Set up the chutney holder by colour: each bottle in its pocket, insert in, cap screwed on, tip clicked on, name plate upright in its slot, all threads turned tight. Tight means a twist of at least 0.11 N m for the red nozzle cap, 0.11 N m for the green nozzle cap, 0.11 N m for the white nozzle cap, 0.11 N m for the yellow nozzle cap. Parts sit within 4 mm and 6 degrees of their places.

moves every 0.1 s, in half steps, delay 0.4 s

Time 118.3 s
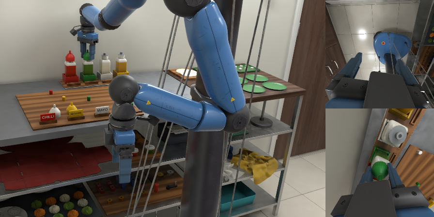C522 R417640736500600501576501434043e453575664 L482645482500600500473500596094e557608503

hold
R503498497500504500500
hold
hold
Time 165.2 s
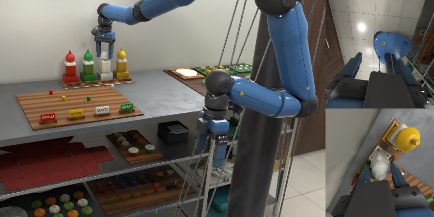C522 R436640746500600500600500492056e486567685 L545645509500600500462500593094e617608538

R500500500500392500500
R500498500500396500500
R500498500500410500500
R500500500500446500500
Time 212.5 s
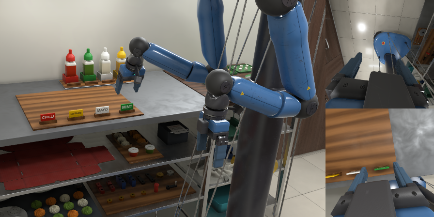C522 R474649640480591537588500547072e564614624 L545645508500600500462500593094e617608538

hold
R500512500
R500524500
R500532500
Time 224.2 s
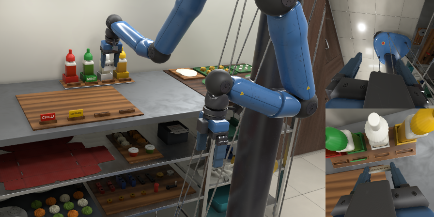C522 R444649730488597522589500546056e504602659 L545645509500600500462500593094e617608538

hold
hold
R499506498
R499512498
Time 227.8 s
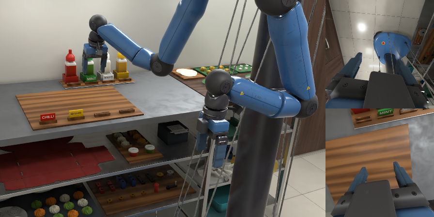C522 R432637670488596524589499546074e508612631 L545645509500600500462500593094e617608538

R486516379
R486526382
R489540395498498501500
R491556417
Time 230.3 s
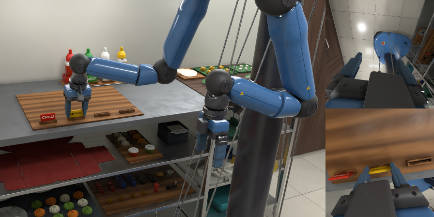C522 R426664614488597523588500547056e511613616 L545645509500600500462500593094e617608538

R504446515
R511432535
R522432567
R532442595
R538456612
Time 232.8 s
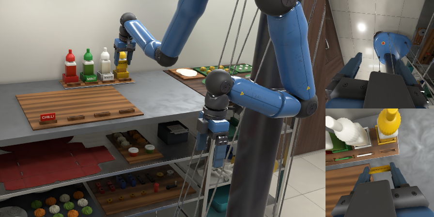C522 R462645736488597522589500547056e512606660 L545645509500600500462500593094e617608538

hold
hold
R500502500
hold
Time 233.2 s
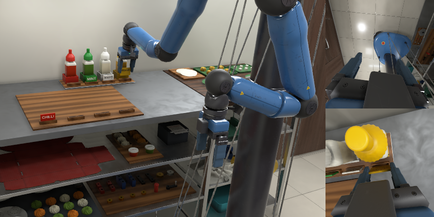C522 R463657743488597523589500546056e513604662 L545645509500600500462500593094e617608538

hold
R500504500
R500510500
R500514500
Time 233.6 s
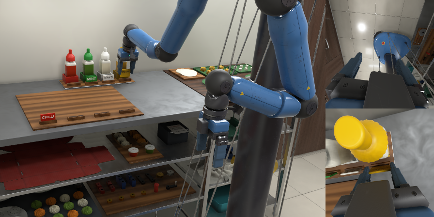C522 R463658743488597523589500546056e513604662 L545645509500600500462500593094e617608538

R500514500
R500514500
R502514499
R500512500
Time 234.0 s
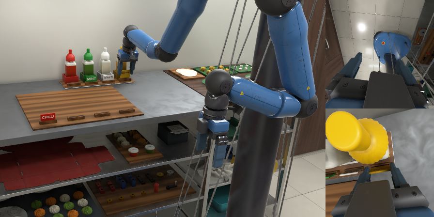C522 R463659743488597523589500546056e513604662 L545645509500600500462500593094e617608538

R500508500
hold
hold
R500502500499500498515
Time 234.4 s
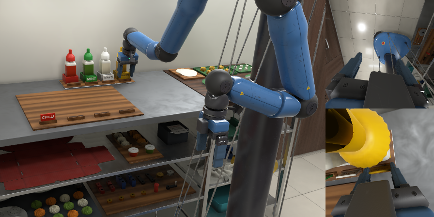C522 R463663743488597523589500546056e513604662 L545645509500600500462500593094e617608538

hold
hold
hold
hold
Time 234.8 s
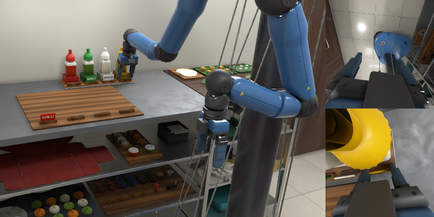C522 R463663743488597523589500546056e512604662 L545645508500600500462500593094e617608538

hold
R500488500
R500468500
R494448487
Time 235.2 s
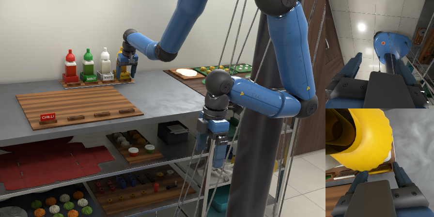C522 R463664743489597522589500546071e512604662 L545645509500600500462500593094e617608538

R485434466
R472434440
R460444417
R453458402500498500503
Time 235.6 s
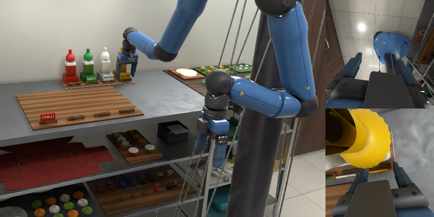C522 R463659743489597523589500546071e512605662 L545645509500600500462500593094e617608538

R449468397
R449476394
R451482393
R449484394
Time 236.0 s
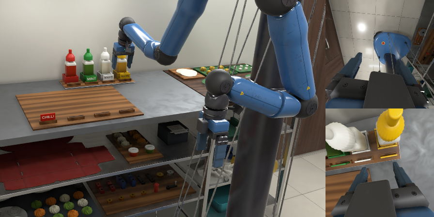C522 R456645728488597523589500546071e511608653 L545645509500600500462500593094e617608538

R448486393
R449488391
R451490393
R451490393
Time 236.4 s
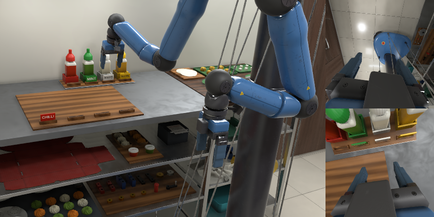C522 R445640705488597523589500546074e510611643 L545645509500600500462500593094e617608538

R451492393
R452494395
R452494392
R452496392
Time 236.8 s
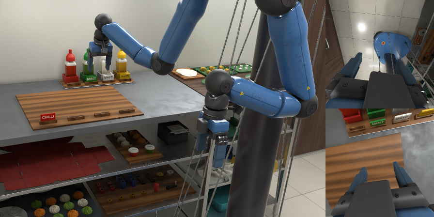C522 R434638681488597523589499546074e507611635 L545645508500600500462500593094e617608538

R452498392
R452500392
R455502392
R455506392500498500500
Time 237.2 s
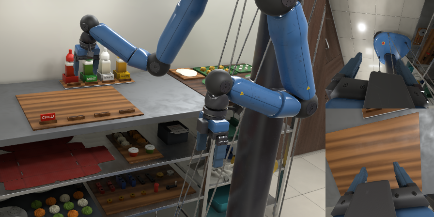C522 R424636657489597523589499546074e502610628 L545645509500600500462500593094e617608538

R455510392
R458518392
R459528394
R464542406
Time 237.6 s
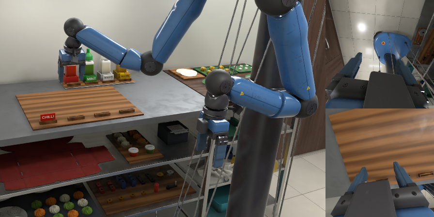C522 R413637633489597523589499546074e494607620 L545645509500600500462500593094e617608538

R473558426
R483562454
R492552481
R499532498
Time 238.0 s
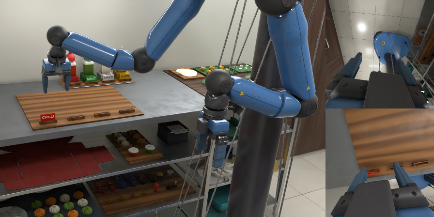C522 R404642610489597524588499547074e487601610 L545645508500600500462500593094e617608538

R500514503
hold
hold
hold
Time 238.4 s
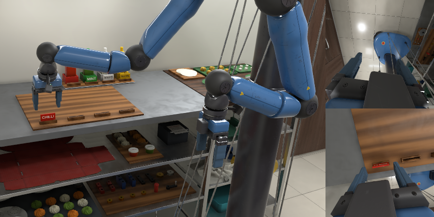C522 R401654601489597524588499547074e485600608 L545645508500600500462500593094e617608538

R503510500
R504524499498500501500
R503532500
R501532502
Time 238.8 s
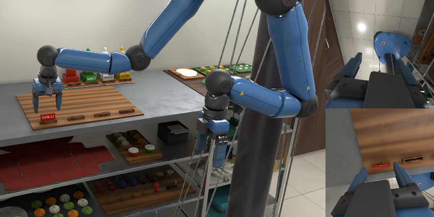C522 R401655601488597523588499547074e485600608 L545645508500600500462500593094e617608538

R500526500
R500518500500500500478
R500508500
hold
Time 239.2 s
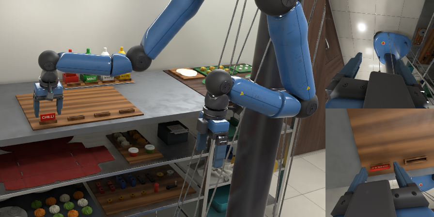C522 R401661601488597523588500547074e486600608 L545645509500600500462500593094e617608538

hold
hold
hold
R500498500
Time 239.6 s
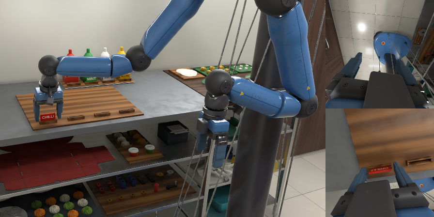C522 R401664601488597523588500547062e485600608 L545645508500600500462500593094e617608538

R500486500
R501468502
R502450512
R503436529
R504434561
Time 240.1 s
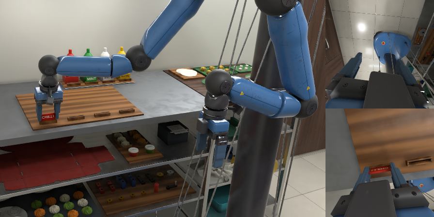C522 R401662601488597523588500547056e486600608 L545645509500600500462500593094e617608538

R505442591
R505454607
R506464614
R505472616
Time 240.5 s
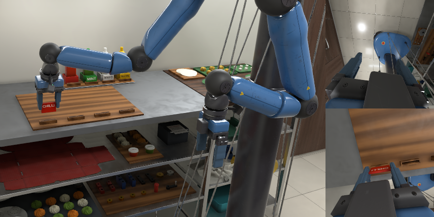C522 R402649608488597522588500547056e487601611 L545645508500600500462500593094e617608538

R505478616
R506482617
R504484618
R502490618
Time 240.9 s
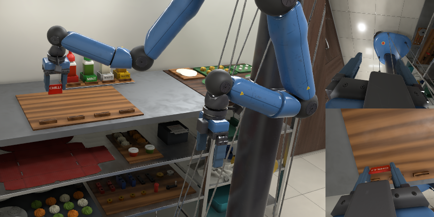C522 R403641633488597522588500547056e488603621 L545645509500600500462500593094e617608538

R502494618500502500500
R504498618
R502502618
R500510617
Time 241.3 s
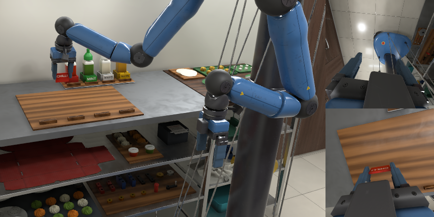C522 R404638659488597522588500547056e487601631 L545645508500600500462500593094e617608538

R499516615
R499528612
R498540608
R497556588
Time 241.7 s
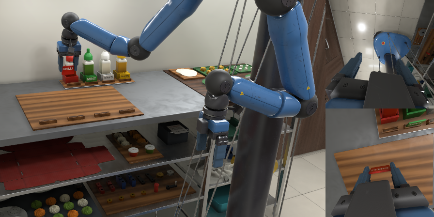C522 R404639685489597522589500546056e484597643 L545645509500600500462500593094e617608538

R497564562
R500558531
R499542508
R499522498
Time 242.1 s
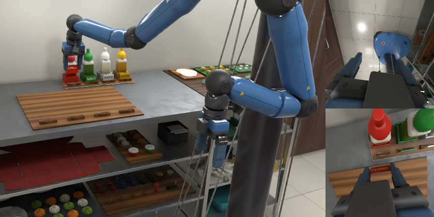C522 R404648708489597522589500546056e479588655 L545645509500600500462500593094e617608538

R499506496
hold
hold
R500506500500502500500
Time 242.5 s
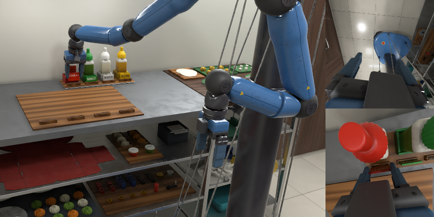C522 R403658713488597522589500546056e477584659 L545645509500600500462500593094e617608538

R500512500503502500500
R500512500
R500512500500500500500
R500514500
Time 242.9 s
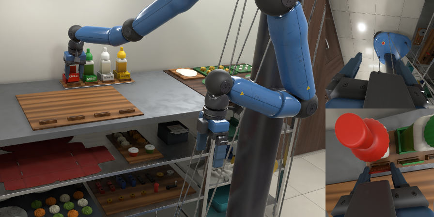C522 R403658712488597522589500546056e477584659 L545645509500600500462500593094e617608538

R502516499
R502512499
R500508497
hold
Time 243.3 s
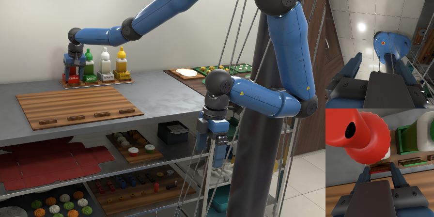C522 R403661712488597523589500545056e476582659 L545645509500600500462500593094e617608538

hold
R502500499500500500515
hold
hold
